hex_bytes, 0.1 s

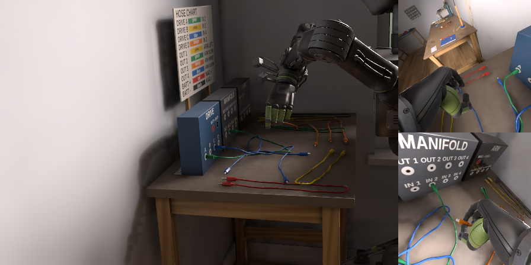R 234 438 1658, -15 98 -15, -19 12 97, 1, tips 18 34 106, 19 56 107, 7 45 63, -10 42 56, -22 42 51. L 181 367 1379, -23 97 7, 30 0 95, 9, tips 18 -30 107, 18 -64 108, 7 -43 74, -10 -40 66, -21 -39 59. Base. Camera 504, -2 26 97, 100 7 0

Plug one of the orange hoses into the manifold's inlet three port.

87B89A8007F1825936FFF800800800800800800800800800800800800800800800800800800800800800E7D800800800800800800800800800800800800800800800800800800
